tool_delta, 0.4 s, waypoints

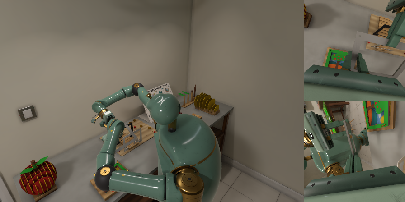R -249 677 980, 60 53 -60, -33 84 42, 2. L -269 709 884, -33 85 42, 72 -5 69, 17. Base. Camera 952, -1 44 90, 100 2 0

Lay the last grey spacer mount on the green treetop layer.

R499500500500500500522 L500500500500500500483
